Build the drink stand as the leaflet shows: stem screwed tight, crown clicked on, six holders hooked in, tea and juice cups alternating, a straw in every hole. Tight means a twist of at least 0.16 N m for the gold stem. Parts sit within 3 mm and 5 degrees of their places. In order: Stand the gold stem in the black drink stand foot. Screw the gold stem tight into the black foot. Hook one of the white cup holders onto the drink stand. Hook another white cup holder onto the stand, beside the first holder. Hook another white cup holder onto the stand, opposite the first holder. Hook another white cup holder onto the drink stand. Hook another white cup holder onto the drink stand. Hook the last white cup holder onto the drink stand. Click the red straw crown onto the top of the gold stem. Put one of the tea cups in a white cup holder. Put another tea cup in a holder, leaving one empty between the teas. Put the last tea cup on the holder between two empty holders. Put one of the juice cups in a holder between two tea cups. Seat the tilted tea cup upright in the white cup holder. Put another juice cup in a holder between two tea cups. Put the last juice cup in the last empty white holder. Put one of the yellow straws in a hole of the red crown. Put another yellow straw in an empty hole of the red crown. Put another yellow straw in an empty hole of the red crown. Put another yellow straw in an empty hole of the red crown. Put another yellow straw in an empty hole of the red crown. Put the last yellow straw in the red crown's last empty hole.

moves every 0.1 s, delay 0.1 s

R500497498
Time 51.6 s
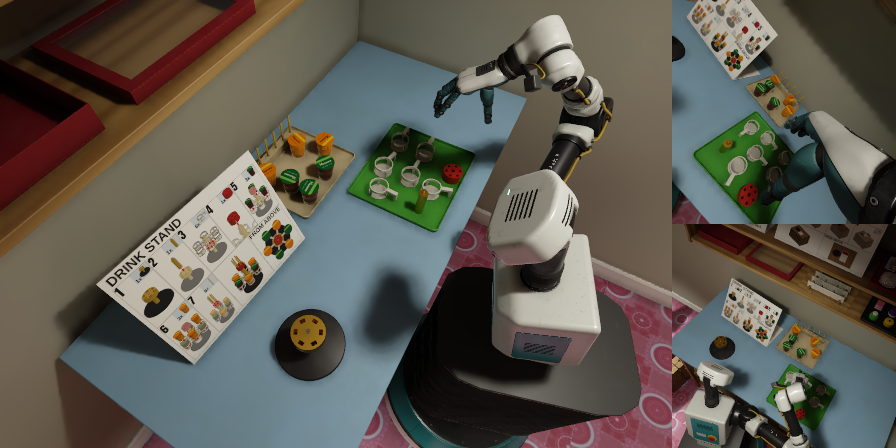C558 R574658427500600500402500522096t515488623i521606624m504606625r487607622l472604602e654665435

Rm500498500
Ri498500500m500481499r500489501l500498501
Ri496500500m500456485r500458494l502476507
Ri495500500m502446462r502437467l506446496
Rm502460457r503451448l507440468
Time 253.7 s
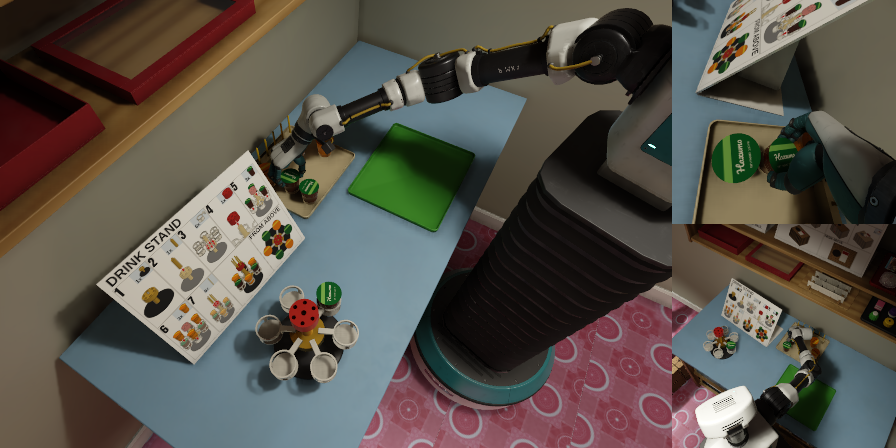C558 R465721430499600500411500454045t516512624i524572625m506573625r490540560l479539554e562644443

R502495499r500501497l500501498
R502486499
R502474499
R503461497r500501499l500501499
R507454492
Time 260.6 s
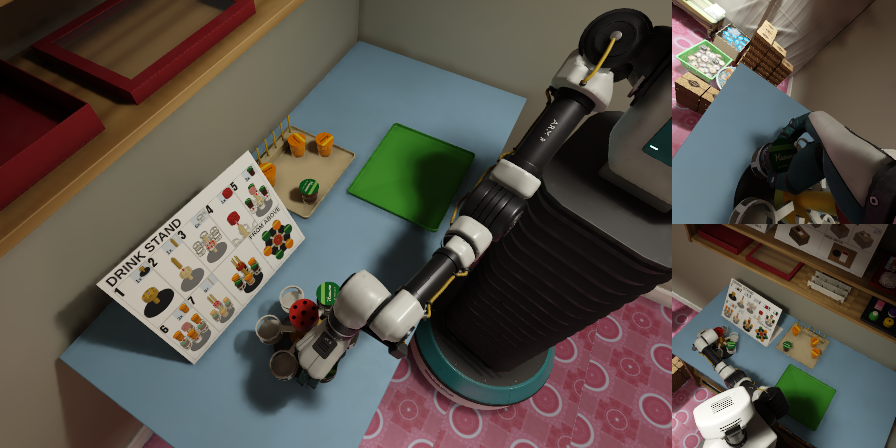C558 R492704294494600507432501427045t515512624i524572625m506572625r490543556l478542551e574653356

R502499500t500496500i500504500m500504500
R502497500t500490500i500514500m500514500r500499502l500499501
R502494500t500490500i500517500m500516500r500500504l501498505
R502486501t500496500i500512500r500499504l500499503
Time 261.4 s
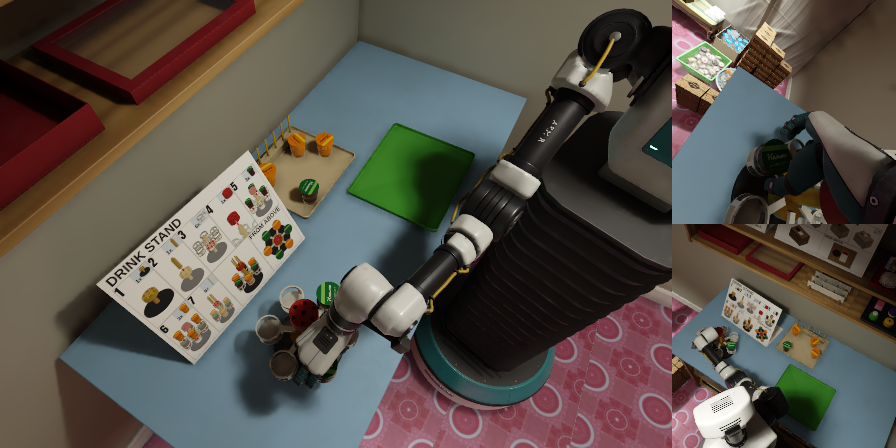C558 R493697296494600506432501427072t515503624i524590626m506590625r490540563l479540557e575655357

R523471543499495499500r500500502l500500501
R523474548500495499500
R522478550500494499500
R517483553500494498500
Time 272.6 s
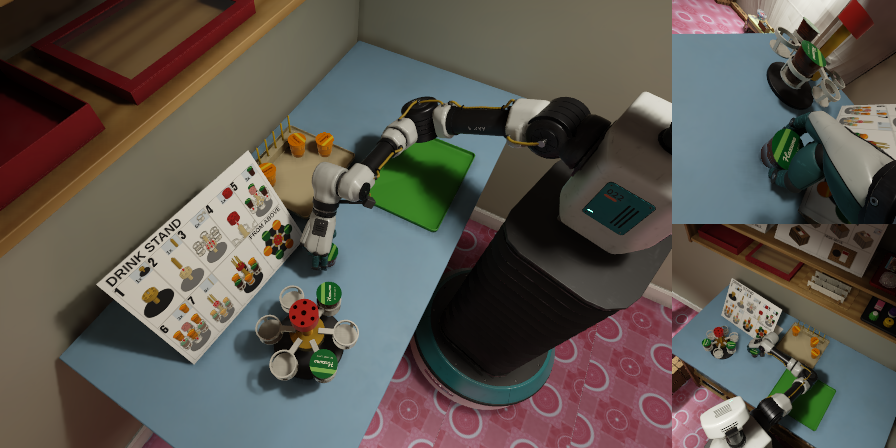C558 R491727369500600501472501404038t516518624i524574625m506569624r490543556l478541551e556678445

R496491496499501500500
R490482492499503500500
R483471487500504501500
R480465485500505501500t500514498i499490498m500497500
R476460483500506500500
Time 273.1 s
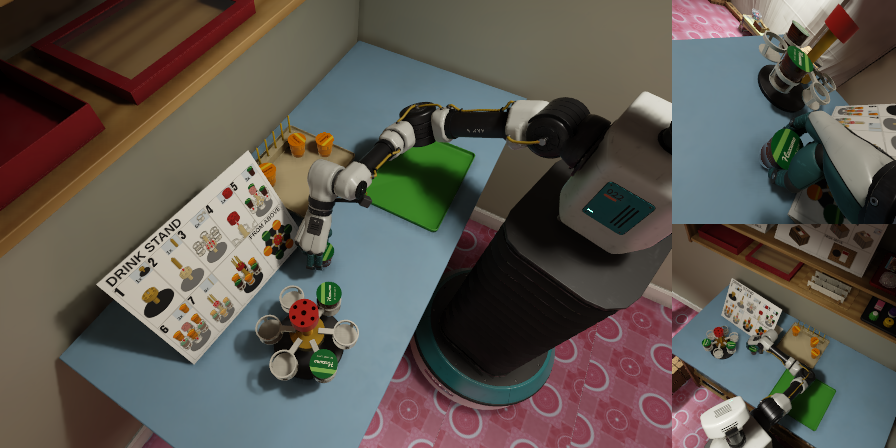C558 R487722366500600500469500405038t516518624i524574625m506569624r490543556l478541551e554680441

R475457482500507500500
R474455480500507500500
R474456479500507501500
R474458476500507501500
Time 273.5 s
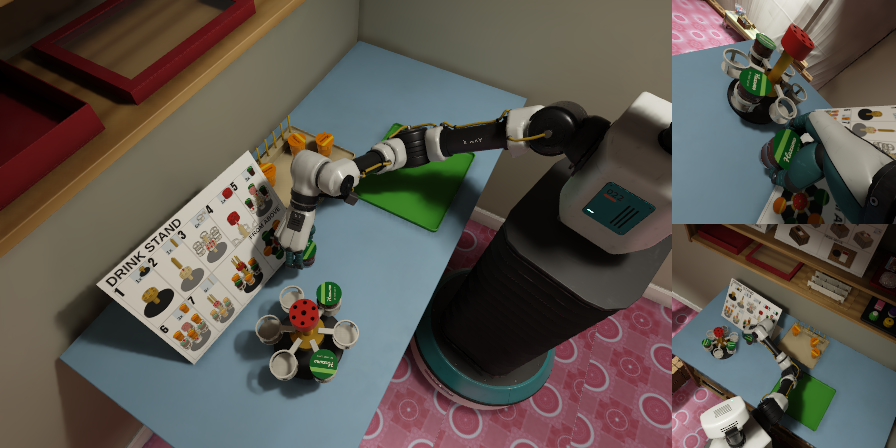C558 R477706359500600500460500408038t515518624i524574625m506570625r490543556l478541551e547685423

R475461472500508500500
R478466464500509500500
R481474458501510501500
R487486452501511501500
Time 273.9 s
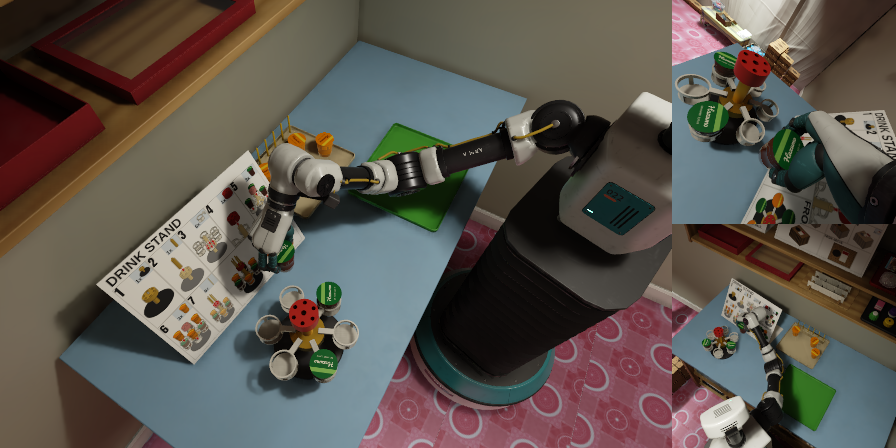C558 R466691348501600499451499413038t515518624i524574625m506570625r490543556l478541551e540681398

R492496449501511501500
R496504449500511501500
R497508453500510501500
R499510462500508501500
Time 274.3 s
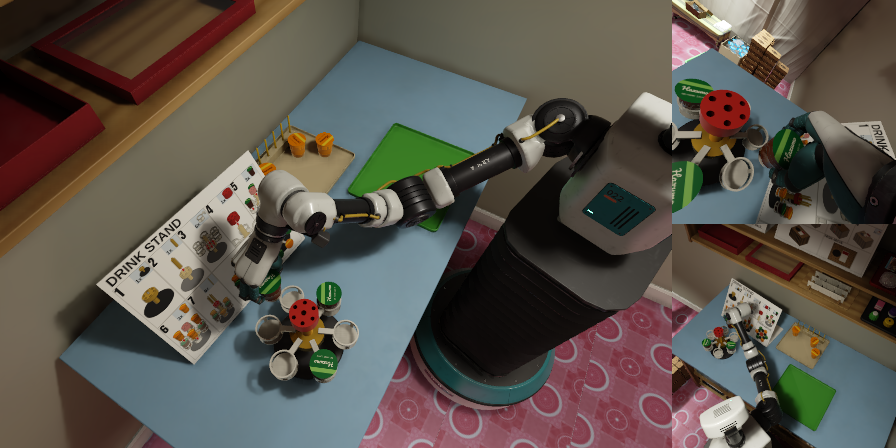C558 R462688328501600500439500421038t515518624i524574625m506570625r490543556l478541551e541675374

R500511471500506501500
R500510484
R500508493
R501504499
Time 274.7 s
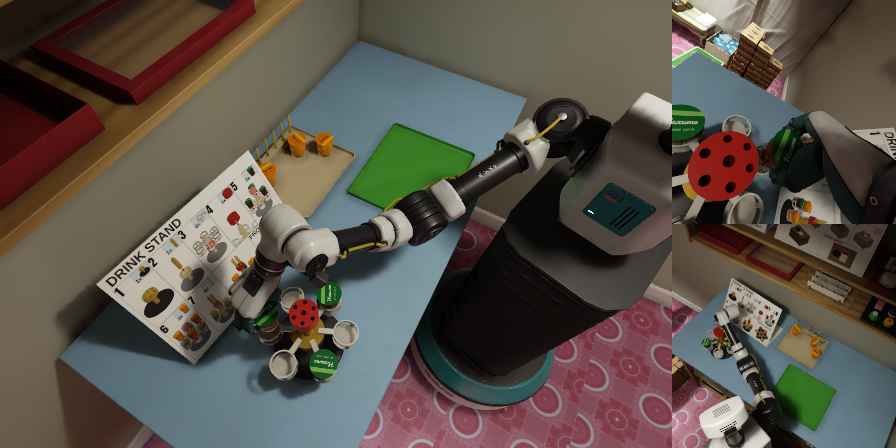C558 R461692316501600500432500426038t515518624i524574625m506570625r490543556l478541551e544673364

hold
hold
hold
hold
hold
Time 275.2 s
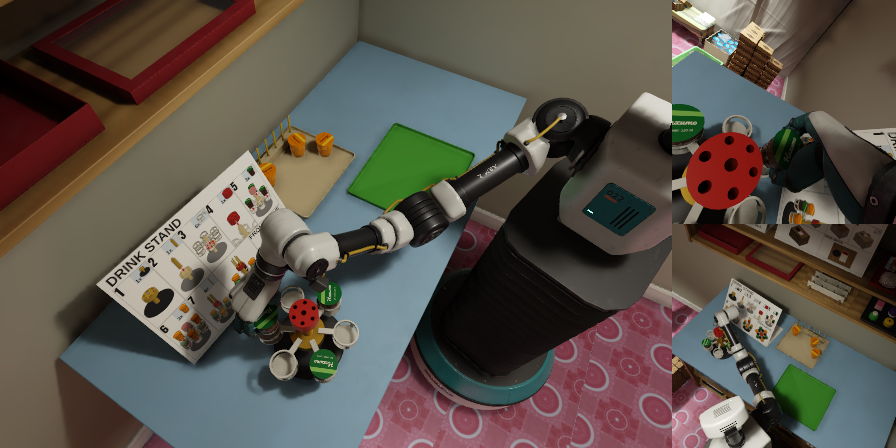C558 R461694316500600500432500426038t515518624i524574625m506570625r490543556l478541551e544674364

hold
R501497501
hold
R502497501
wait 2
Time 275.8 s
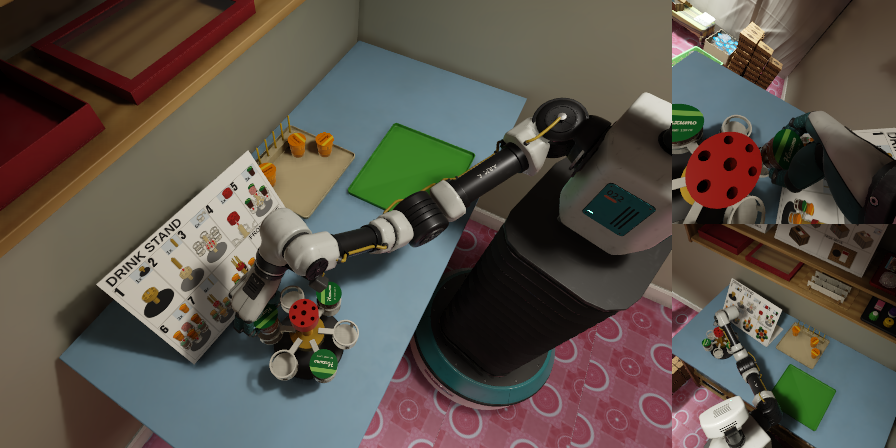C558 R461694316500600500432500426038t515518624i524574625m506570625r490543556l478541551e544674364

Rt503514498i498489498
hold
hold
hold
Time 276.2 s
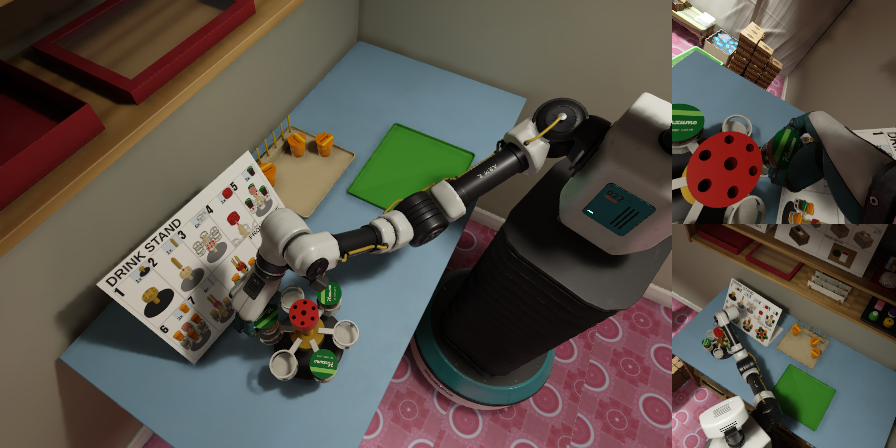C558 R461694316500600500432500426038t516518624i523574625m506569625r490543556l478541551e544674364

hold
R501498501499500497500
R502497501497500494500t500514498
R502497502496500493500
R502498502496500493500
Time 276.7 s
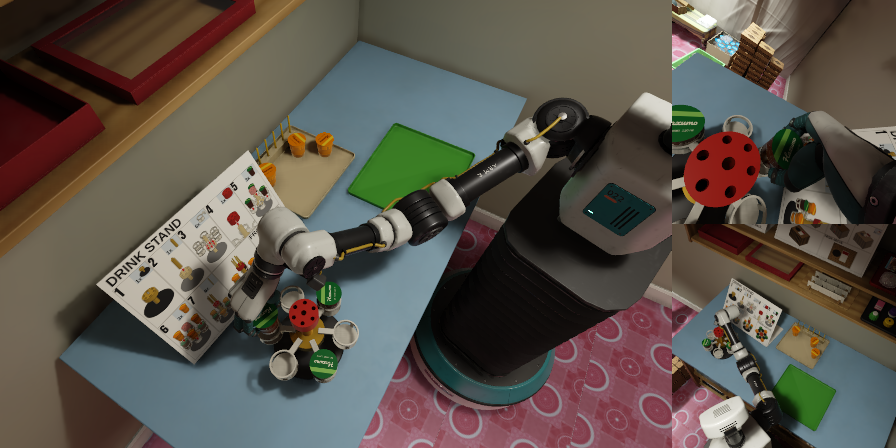C558 R461694316504600498432501426038t516518624i523574625m506569625r490543556l478541551e543672365

R502498502496500492500
R502497501496500492500
hold
hold
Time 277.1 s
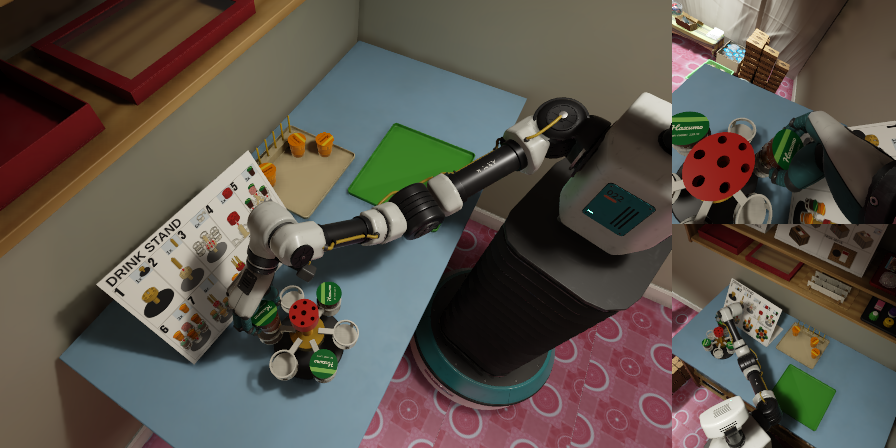C558 R462694316515599493433504426038t515518624i523573625m506569625r490543556l478541551e541668366

hold
hold
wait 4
R503500500500500499500
R503504500500500498500
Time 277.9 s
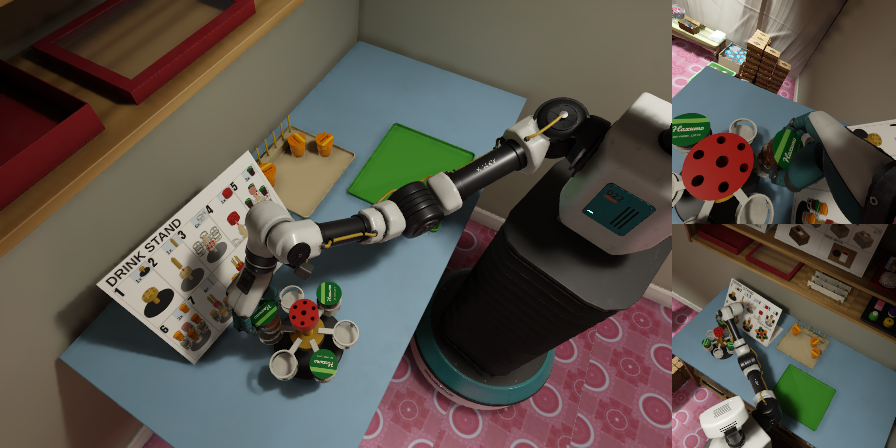C558 R462694316516598492433505426038t515518624i523573625m506569625r490543556l478541551e541668366

R502509500500500497500
R501512500500500497500
R501513501
R502512501500500499500
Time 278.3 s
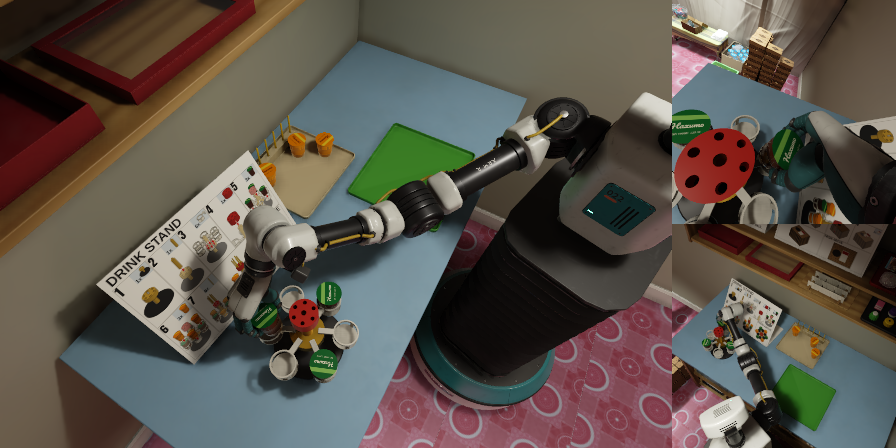C558 R462699316520598492433508426038t515518624i523573625m506569625r490543556l478541551e541667366

R502511501
R502509500
R502506500
R503505500
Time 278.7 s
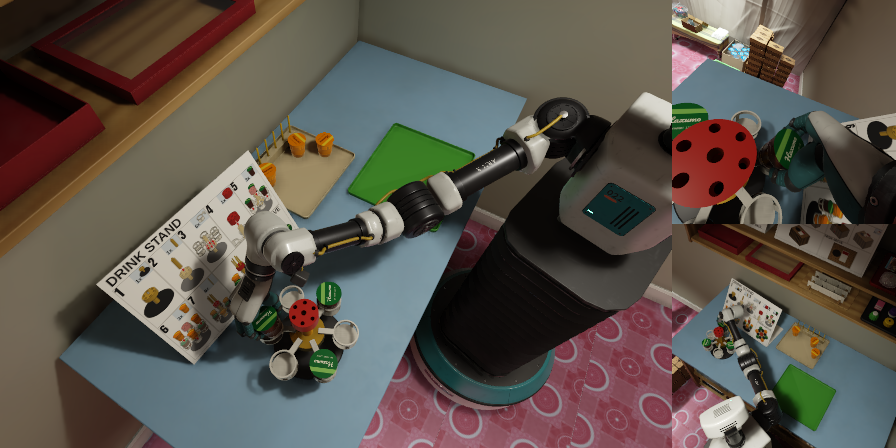C558 R462703316520598492433508426038t515518624i523573625m506569625r490543556l478541551e541667366

hold
hold
hold
hold
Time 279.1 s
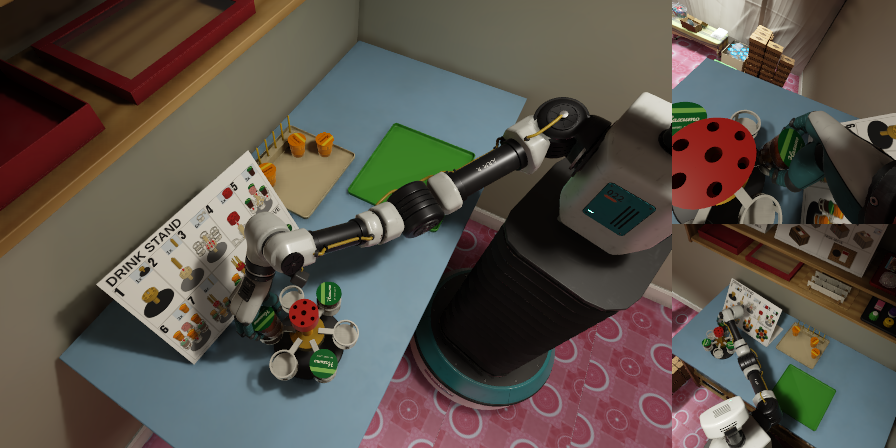C558 R461703316520598492433507426038t515518624i523573625m506569625r490543556l478541551e541667366

hold
R503498500500500500500
R502494500
R502494501
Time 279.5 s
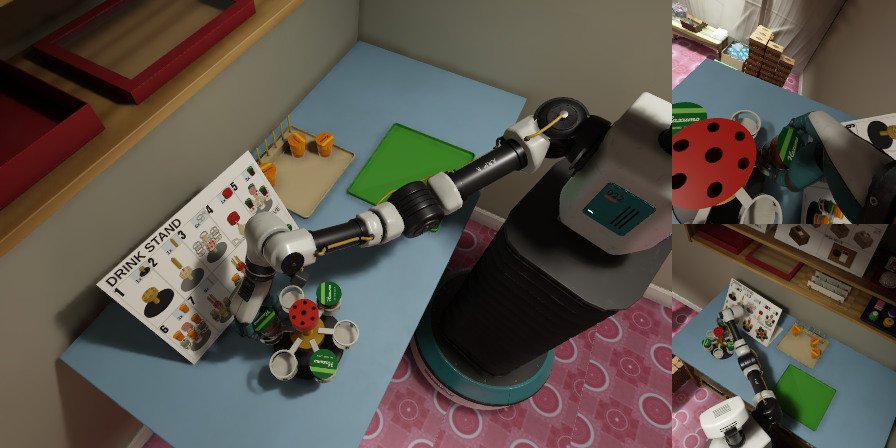C558 R461703316520598492433508426038t515518624i523573625m506569625r490543556l478541551e541668366

R503495501
R503499501
R503501500
hold
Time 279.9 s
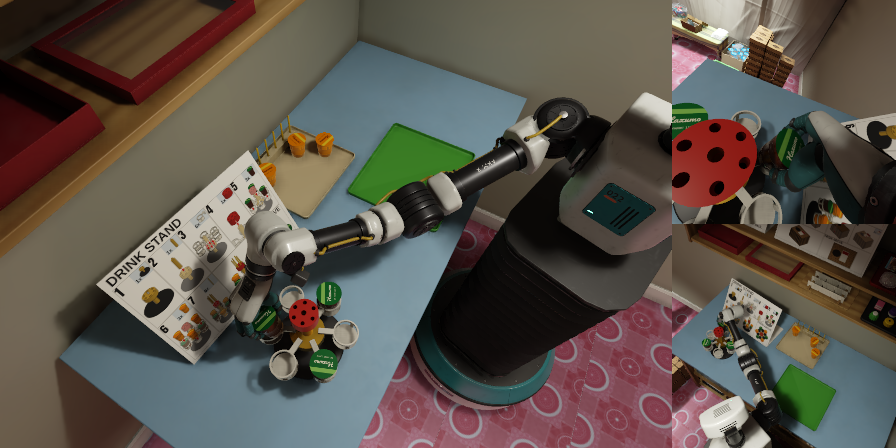C558 R462703316520598492433508426038t515518624i523573625m506569625r490543556l478541551e541668366

hold
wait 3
R502497500
R503495500
hold
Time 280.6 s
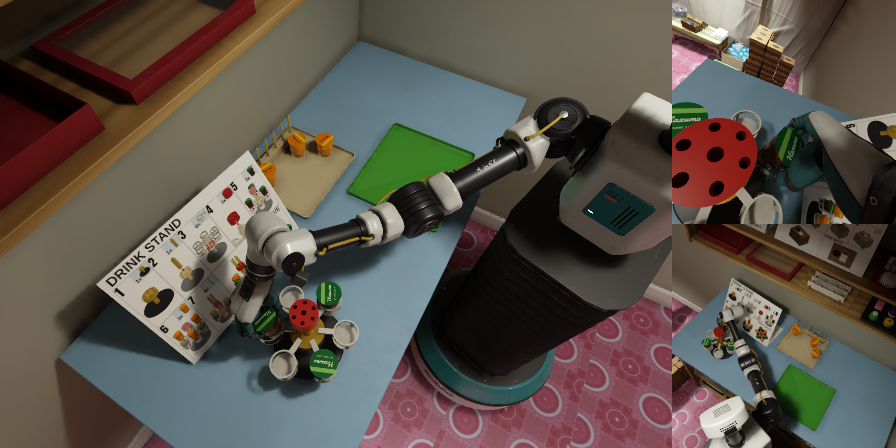C558 R462703316520598492433508426038t514518624i523573625m506569625r490543556l478541551e541668366

R503496501
R502499501
R502500501
R502500500
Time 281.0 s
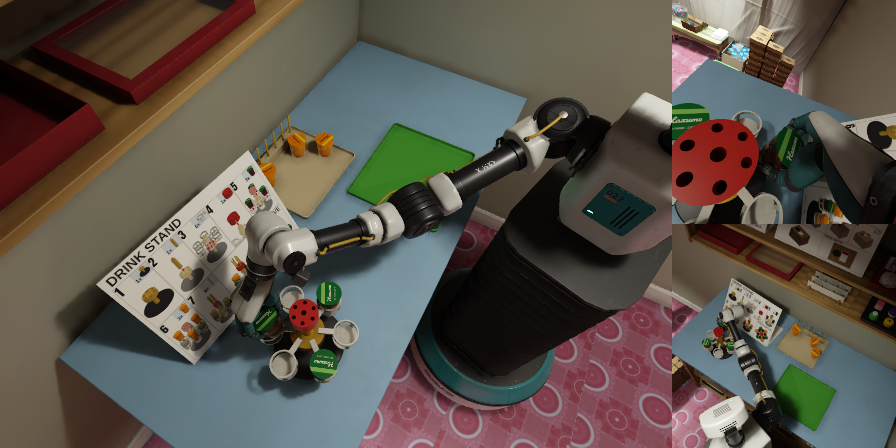C558 R462703316520598492433508426038t515518624i523573625m506569625r490543556l478541551e541669366

hold
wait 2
Rt503514497i499490498
hold
hold
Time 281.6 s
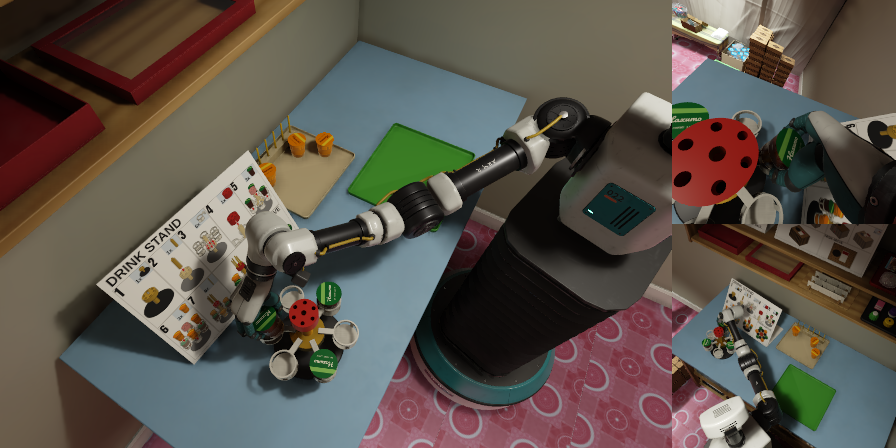C558 R462703316520598492433508426038t515518624i523573625m506569625r490543556l478541551e541668366

R502500500t501507499i499495499m500498499
Rt499500500i499500500m500499500
Rt500498500i500502500m500502500
R503498500t500496500i500504500m500504500
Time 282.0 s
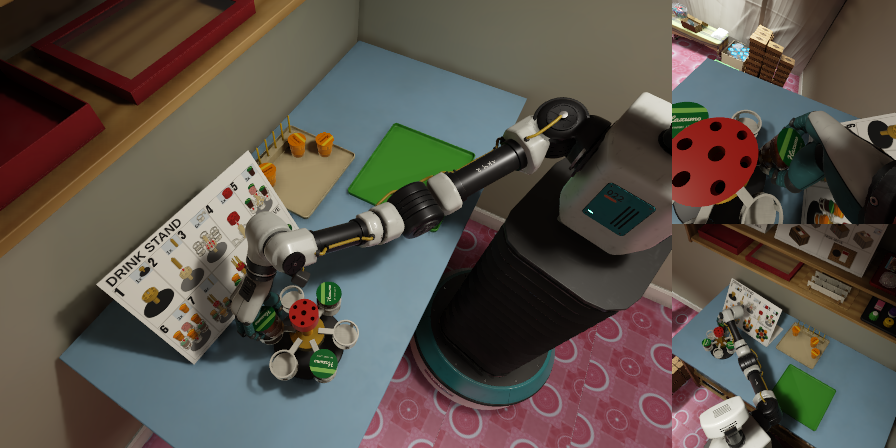C558 R462703316520598492433508426039t515518624i523574625m506570625r490543556l478541551e541668366

Rt500490500i500510500m500514500r500499502l500499502
R502494501t500486500i500515500m500520500r501497503l500499504
R502487501499500501500t500490500i500511500m500515500r500498506l500499503
R502479503498500502500r500499504l501499505
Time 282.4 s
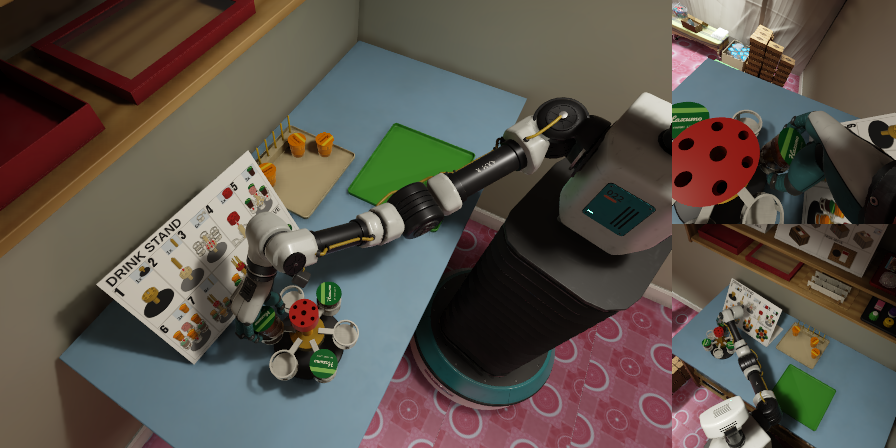C558 R462703316520598492433508426061t515508624i523585626m506583625r490541558l478541553e541669366

R504473512499499503500l501499504
R506472523500498504500r500500502l501499504
R508475535500497505500r500500502l500500502
R509479542501496505500r500500502
